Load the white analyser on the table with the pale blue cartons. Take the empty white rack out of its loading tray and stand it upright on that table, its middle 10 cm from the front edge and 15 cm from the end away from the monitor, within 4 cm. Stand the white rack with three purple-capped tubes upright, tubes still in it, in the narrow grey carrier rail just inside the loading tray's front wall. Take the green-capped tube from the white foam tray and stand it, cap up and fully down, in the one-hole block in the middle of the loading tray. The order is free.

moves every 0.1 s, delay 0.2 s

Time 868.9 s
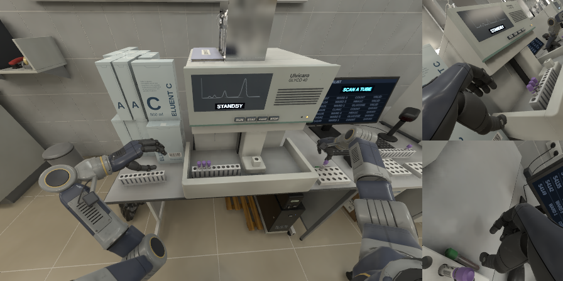C539 R641634385526597501496500600025t515519625i516574625m506543575r490540566l478539559e601594288 L450593338556570545446572457049t515485624i521421625m504421625r488421622l472419609e451628276

hold
hold
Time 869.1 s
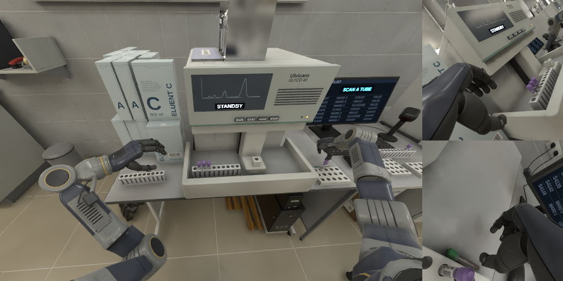C539 R641634385526597501496500600025t515519625i516574625m506543575r490540567l478539559e601594288 L450593338556570545446572457049t515485624i521421625m504421625r488421622l472419609e451628276

hold
R498504498500499500500
R497510496500498500500
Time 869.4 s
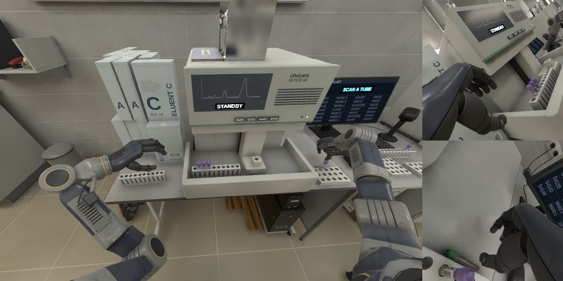C539 R641634385526597501496500600025t515519625i516574625m506543575r490540567l478539559e601594288 L450593338556570545446572457049t515485624i521421625m504421625r488421622l472419609e451628276

R497516493500497500500
R497518490500496500500
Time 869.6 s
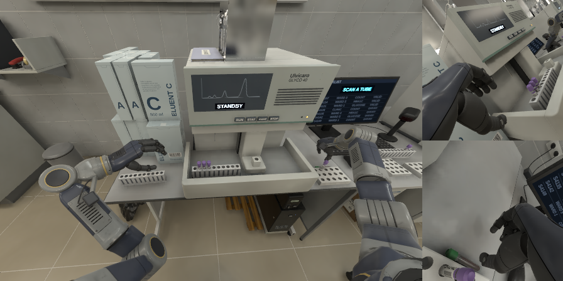C539 R641635385526597501495500600025t515519625i515574625m506543575r490540567l478539559e601596288 L450593338556570545446572457049t515485624i521421625m504421625r488421622l472419609e451628276

R498513487
R499506486t500501500
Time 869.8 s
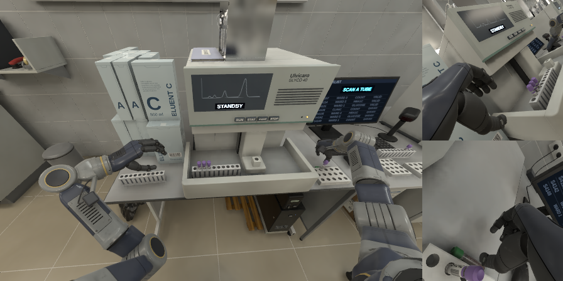C539 R640639383526597502493500600025t515519625i516574625m506543575r490540567l478539559e600598286 L450593338556570545446572457049t515485624i521421625m504421625r488421622l472419609e451628276

R500506489
R500508494t500503500i500497500
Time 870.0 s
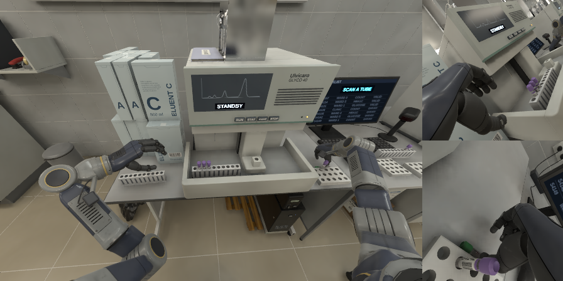C539 R640642380526597502491500600024t515519625i516574625m506543575r490540567l478539559e601601283 L450593338556570545445572457049t515485624i521421625m504421625r488421622l472419609e451628276

R500507497t500505499i500496499m500500499r500500499l501501500
R499503498t500509499i500492499m500500497r500500497l501501498
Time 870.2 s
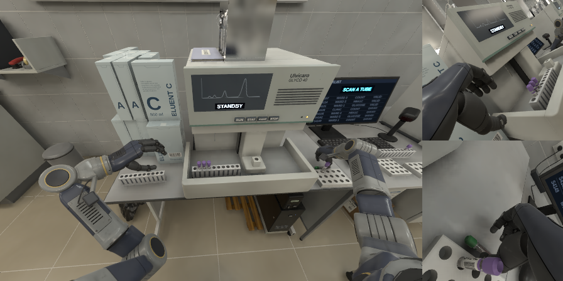C539 R640643379525597502491500600023t515520625i515574625m506543575r490540567l478539559e600603282 L450593338556570545446572457049t515485624i521421625m504421625r488421622l472419609e451628276

R499501499t501511498i501490498l501501497
Rt500506499i500494499m500500497r500500497
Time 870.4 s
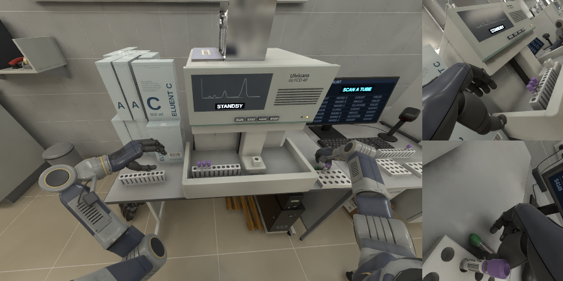C539 R640645379525597502491500600019t515523624i516571625m506543574r490540566l479539559e600603282 L450593338556570545446572457049t515485624i521421625m504421625r488421622l472419609e451628276

R499500499t501506499i501494499m500500497r500500497l501500498
Ri500497500m500500497r500500497l500500498
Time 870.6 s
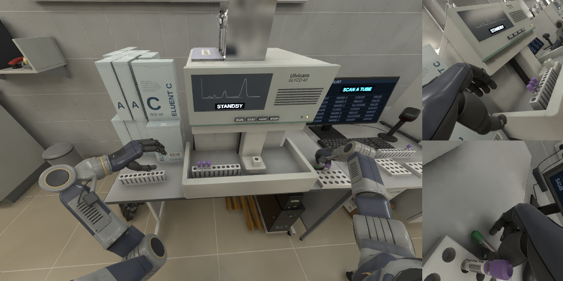C539 R640645379525597502491500600010t515530623i516565624m506543572r490540564l479540557e600603282 L450593338556570545446572457049t515485624i521421625m504421625r488421622l472419609e451628276

R499500499t500502500i500499500m500500497r500500497l500500498
Rt500500501i499501501m500500497r500500497l500500498
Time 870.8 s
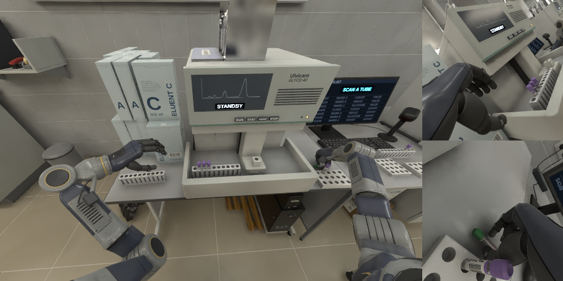C539 R640645379525597502491500600007t515532623i516563624m506543570r490540562l479540556e600603282 L450593338556570545446572457049t515485624i521421625m504421625r488421622l472419609e451628276

R499501499i499501501r500501498l500501498
Rt500501500i500499500m500501498
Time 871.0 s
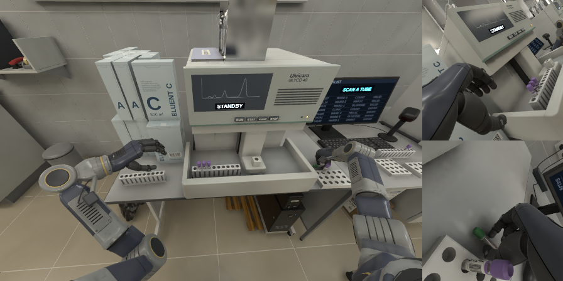C539 R640645379525597502491500600005t515533623i516562624m506543568r490540561l479540555e600603282 L450593338556570545446572457049t515485624i521421625m504421625r488421622l472419609e451628276

Rt500504499i500496499
Rt501505499i501495499m500501498r500501499l500501499
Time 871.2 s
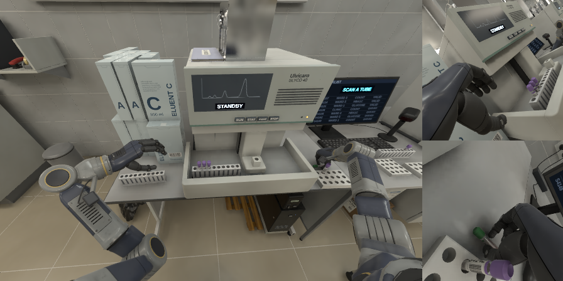C539 R640645379526597502491500600005t515533623i516562624m506544566r490540559l479540553e600603282 L450593338556570545446572457049t515485624i521421625m504421625r488421622l472419609e451628276

Rt501506499i501495499m500501498r500501498
Rt501506499i501495499l500501498
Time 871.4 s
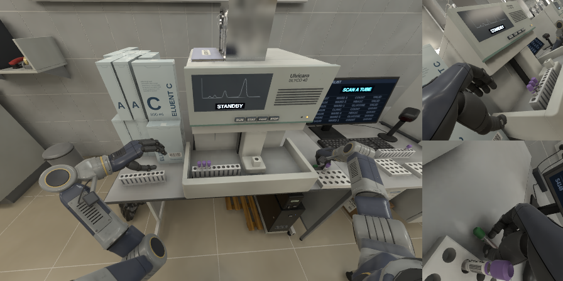C539 R640645379526597502491500600003t515534623i516560624m506544565r490541559l478541553e600603282 L450593338556570545446572457049t515485624i521421625m504421625r488421622l472419609e451628276

Ri501495498m500500498
Rt501506498i501493498r499501499
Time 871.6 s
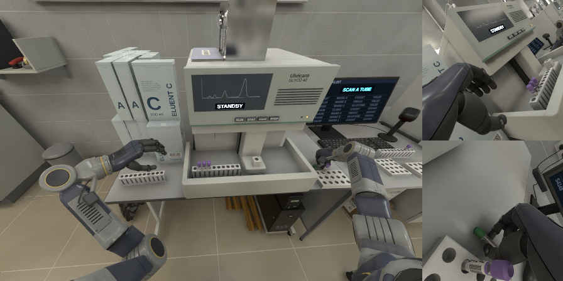C539 R640645379526597502491500600002t515536623i516559624m506545564r490541558l478542552e600603282 L450593338556570545446572457049t515485624i521421625m504421625r488421622l472419609e451628276

R499498499t501507498m500500499
R499493500i500494499r499501499
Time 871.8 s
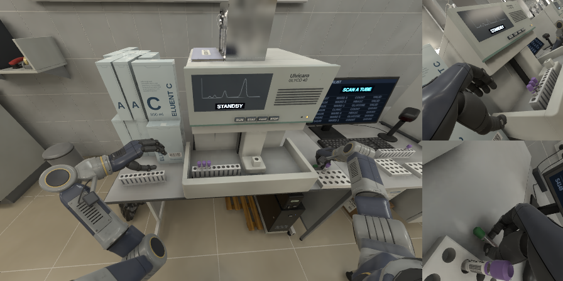C539 R640645379526597502491500600001t515536623i517559623m507545563r490542557l478542551e600603282 L450593338556570545446572457049t515485624i521421625m504421625r488421622l472419609e451628276

R500485501t501505499i500496499r500501499
R499477502t501501500i500499500
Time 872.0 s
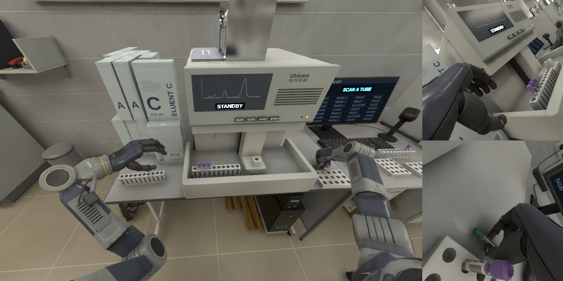C539 R640645379525597502491500600000t515536623i516559624m507545563r490542557l478542551e600603282 L450593338556570545446572456049t515485624i521421625m504421625r488421622l472419609e451628276

R499477502t501500500i500499500m500500502r500500501l501499501
R499482501t500501500i500498500m500499503r500499502l501499502
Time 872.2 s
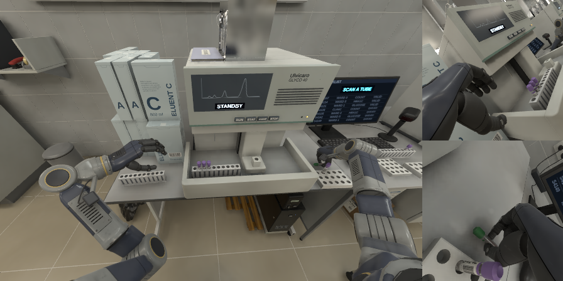C539 R640639380525597502491500600001t515536623i516559624m507545563r490543556l478542551e601601283 L450593338556570545446572457049t515485624i521421625m504421625r488421622l472419609e451628276

R499488500m500499503
Rr500500502l500500502
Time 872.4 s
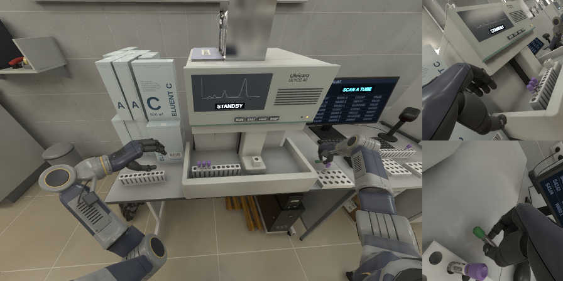C539 R640636380525597502491500600002t516535623i516560625m507545564r490542557l479541552e602600284 L450593338556570545446572457049t515485624i521421625m504421625r488421622l472419609e451628276

Rt500503499i500497499m500500502r500500501l500500501
hold
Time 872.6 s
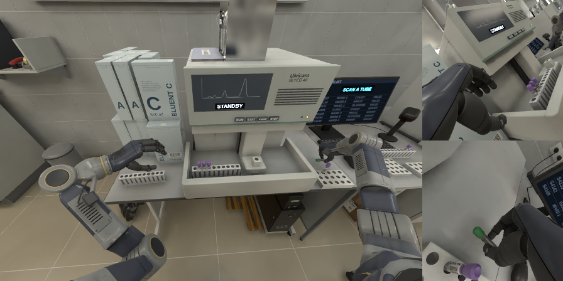C539 R640635380525597502491500600001t515535624i516559625m507544565r490542558l479541553e602599284 L450593338556570545446572457049t515485624i521421625m504421625r488421622l472419609e451628276

hold
R495493501501499502500
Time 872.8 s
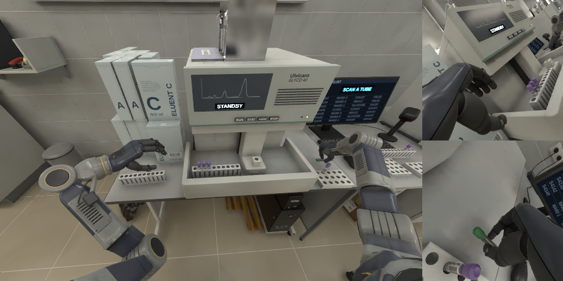C539 R640635380525597502491500600001t515536623i516559625m507544566r490542559l478541553e602599284 L450593338556570545446572457049t515485624i521421625m504421625r488421622l472419609e451628276

R491485503502499506500
R485475505502500511500
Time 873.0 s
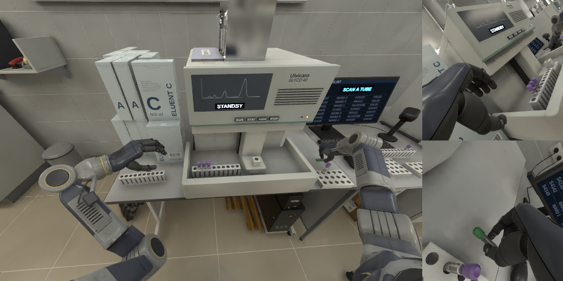C539 R640634380524597503491500600001t515536623i516559625m507544567r490542559l478541553e602599284 L450593338556570545446572457049t515485624i521421625m504421625r488421622l472419609e451628276

R479468506502501515500
R475465505503501517500
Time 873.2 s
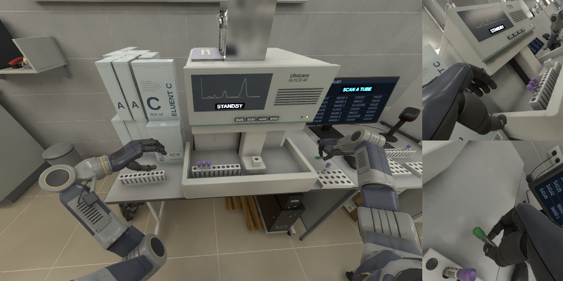C539 R636630382516599504491497600001t515536623i516559625m507544567r490542559l478541553e602597285 L450593338556570545445572457049t515485624i521421625m504421625r488421622l472419609e451628276

R474466501503501517500e502490504
R474467497503501517500e503494500
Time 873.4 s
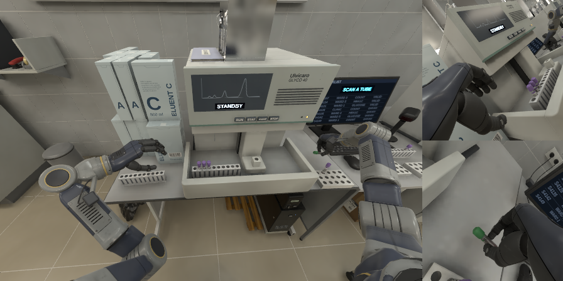C539 R631622383504600506492494600001t515536623i516559625m507544567r490542559l478541553e602594287 L450593338556570545446572457049t515485624i521421625m504421625r488421622l472419609e451628276

R473470493503501517500i501497499
R471473489503501518500
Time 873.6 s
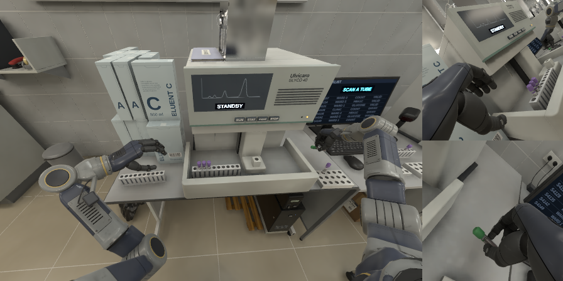C539 R623613382488599509494490599001t515536623i516559625m507544567r490542559l478541553e603593287 L450593338556570545446572457049t515485624i521421625m504421625r488421622l472419609e451628276

R469477485502502518500
R468481481502503518500t500505499i500496499m500500499
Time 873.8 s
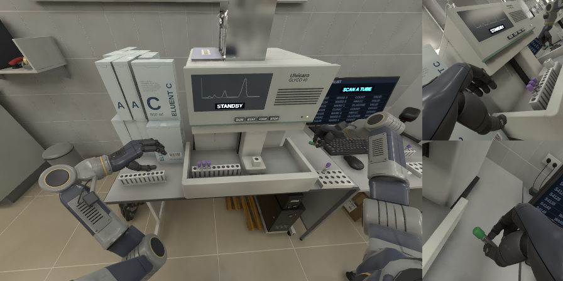C539 R616608380475596511497488599001t515536623i516559624m507544567r490542559l478541553e603594286 L450593338556570545445572457049t515485624i521421625m504421625r488421622l472419609e451628276

R467484478502503517500t500506499i500495499m500500498r500500499l500500499
R466487476501502517500t500507498i500493498r500501498
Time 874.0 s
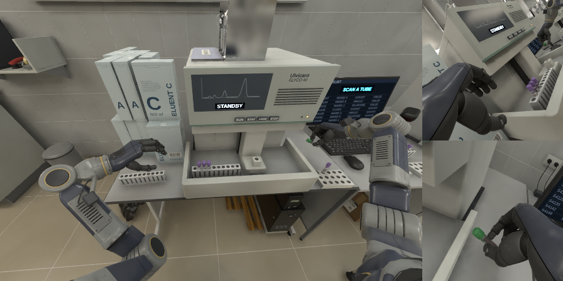C539 R610605377465593513500486599001t515536623i516559624m507544567r490542559l478541553e602599284 L450593338556570545445572457049t515485624i521421625m504421625r488421622l472419609e451628276

R464490475501502518500t501507498i501492498m500501498l500501498
R463493475501503518500t501508497i501491497m500501498r500501498e487527484
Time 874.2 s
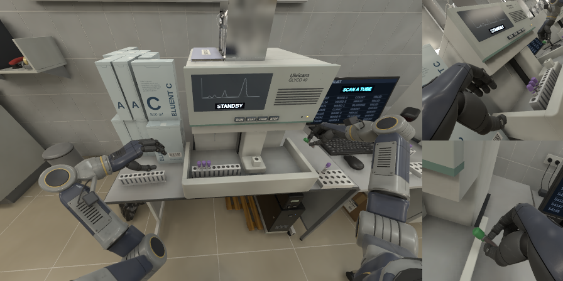C539 R601601371451586515505486599000t514536624i516558625m507544565r490542558l478541552e600604281 L450593338556570545445572457049t515485624i521421625m504421625r488421622l472419609e451628276

R463496476500503518500
R463497479500503517500t501509497
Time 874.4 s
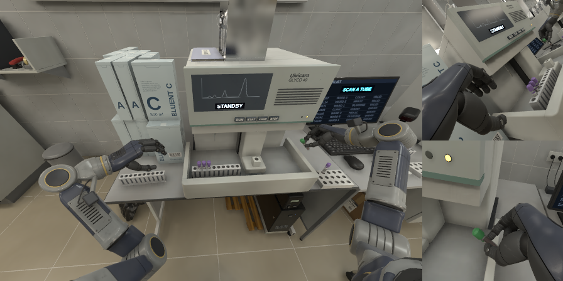C539 R594600367443580517509486599000t514536624i516558625m507545564r490543557l478542552e597611277 L450593338556570545445572457049t515485624i521421625m504421625r488421622l472419609e451628276

R463498482500504517500m500500499
R462499485500503518500t501508498i501493498
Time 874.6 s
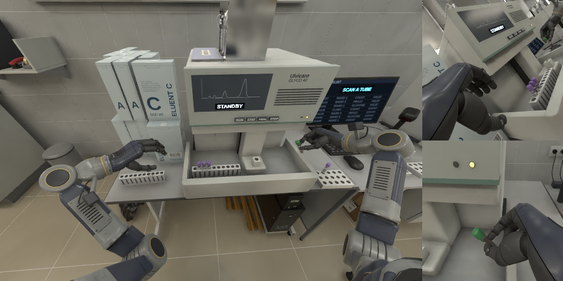C539 R584599361431570519514487598000t514536623i516558625m507545563r490543557l478542551e593617274 L450593338556570545445572457049t515485624i521421625m504421625r488421622l472419609e451628276

R462499488500503518500t501504499i501496499
R463499491499503517500t501503499i501497499m500500502r500500501l501499501
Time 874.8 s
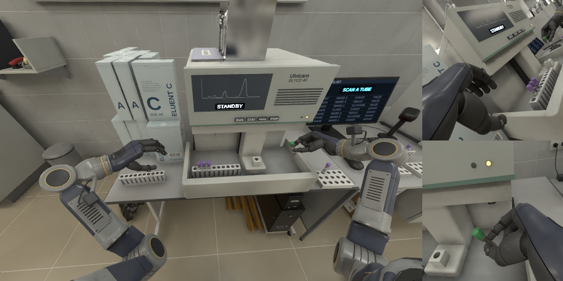C539 R577599359425563521518489598000t514536623i516558625m507545563r490543557l478542551e587623271 L450593338556570545446572457049t515485624i521421625m504421625r488421622l472419609e451628276

R463498494499503517500t501503500m500499503r500499502l501499502
R463498497500503517500i500497499
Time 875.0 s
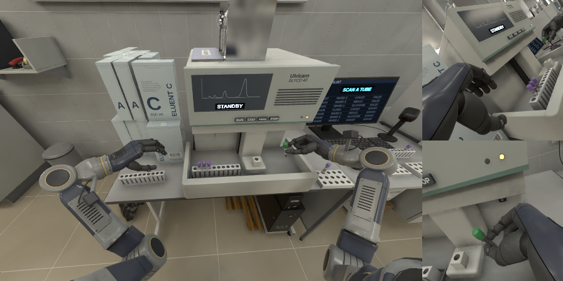C539 R567598357416550523522493597001t515536624i516558625m507545564r490543557l478541552e582627268 L450593338556570545446572457049t515485624i521421625m504421625r488421622l472419609e451628276

R465498500500503517500
R467500502500502513500
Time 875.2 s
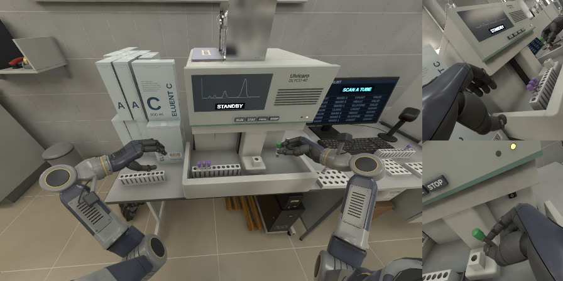C539 R561597357412541524525496597001t515536624i516558625m507544565r490542558l479541553e576631266 L450593338556570545446572457049t515485624i521421625m504421625r488421622l472419609e451628276

R471503503500501509500
R479504503500500505500e493504494
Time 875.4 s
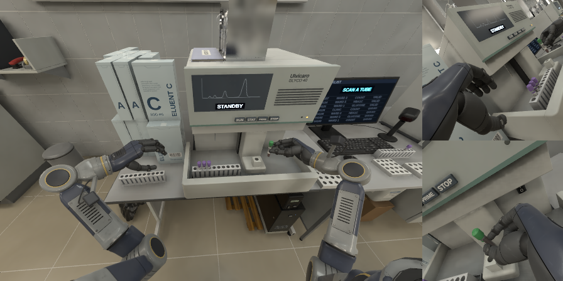C539 R553597357409532526527499596000t515536624i516558625m507544566r490542559l479541553e571633264 L450593338556570545446572457049t515485624i521421625m504421625r488421622l472419609e451628276

R488503502
R495501500
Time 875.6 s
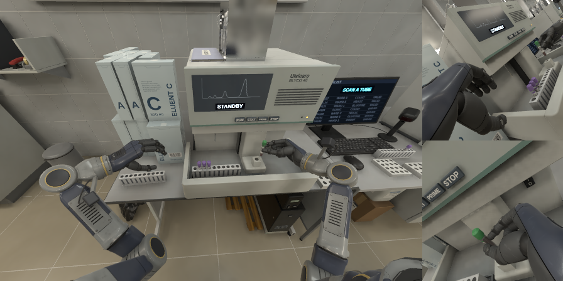C539 R548598358407528526527500596000t515536624i516558625m507544566r490542559l479541553e569634262 L450593338556570545446572457049t515485624i521421625m504421625r488421622l472419609e451628276

hold
hold
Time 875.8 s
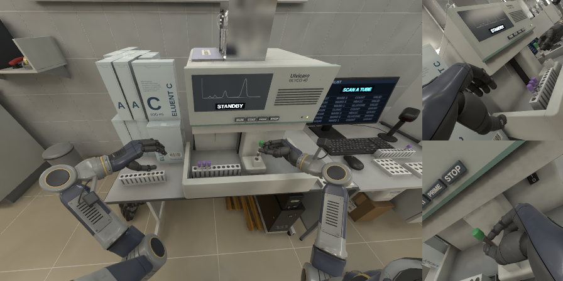C539 R547598358407528526527500596000t515536624i516558625m507544566r490542559l479541553e568635262 L450593338556570545446572457049t515485624i521421625m504421625r488421622l472419609e451628276

hold
hold
R501500500
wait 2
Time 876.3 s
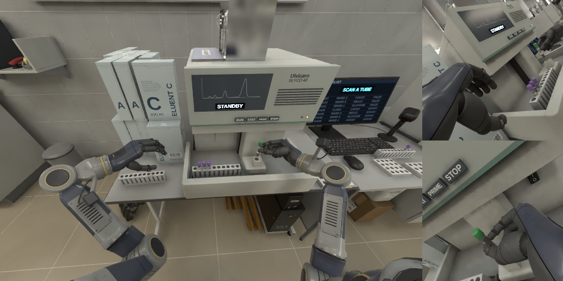C539 R547598359407528526527500596000t515536624i516558625m507544566r490542559l479541553e569634262 L450593338556570545446572457049t515485624i521421625m504421625r488421622l472419609e451628276

hold
R500501498t501505499i501496499m500500501r500500501l500500501
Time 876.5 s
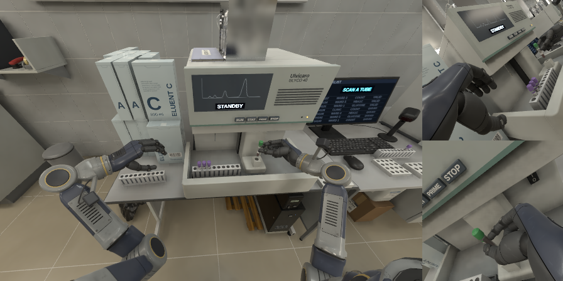C539 R547598359407528526527500596000t515536624i516558625m507544566r490542559l479541553e569634262 L450593338556570545446572457049t515485624i521421625m504421625r488421622l472419609e451628276

R500503498
R500505498
R500506498501501500500
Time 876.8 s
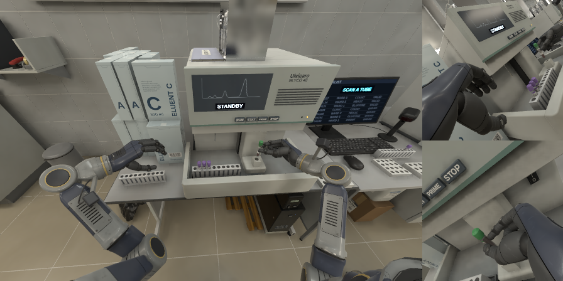C539 R547599358407528526527500596000t515536624i516559625m507544566r490542559l478541554e568635262 L450593338556570545446572457049t515485624i521421625m504421625r488421622l472419609e451628276

R500507498
R500507499
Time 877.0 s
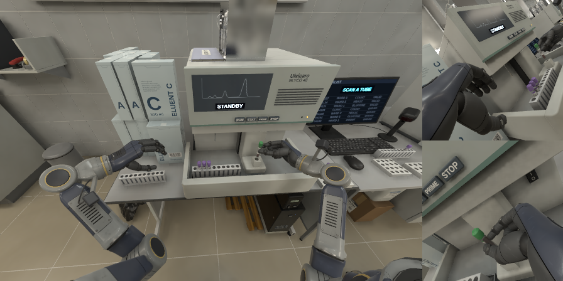C539 R547600358408528526527500596000t515537624i516559625m507544566r490542560l478541554e567635260 L450593338556570545446572457049t515485624i521421625m504421625r488421622l472419609e451628276

R500508499
R499511499
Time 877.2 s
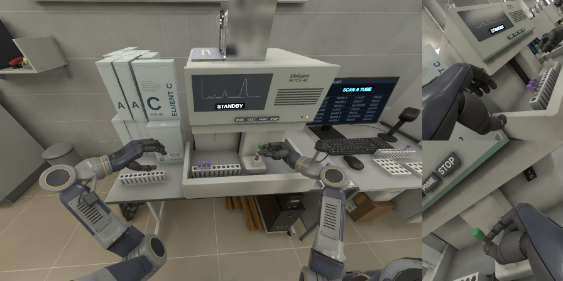C539 R547602358408528527528499596000t515537624i516559625m507544566r490542560l478541554e566636260 L450593338556570545446572457049t515485624i521421625m504421625r488421622l472419609e451628276

R499513499
R500513499
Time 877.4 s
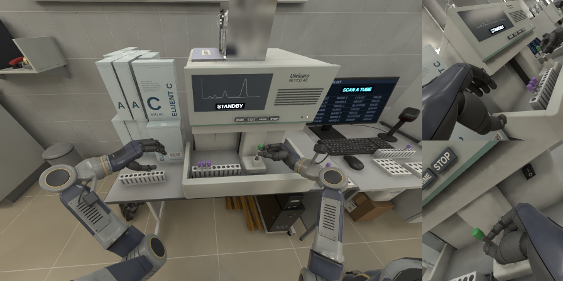C539 R547604358408528527528499596000t515537624i516559625m507544566r490542560l478541554e565636258 L450593338556570545446572457049t515485624i521421625m504421625r488421622l472419609e451628276

R500510499
R500506499
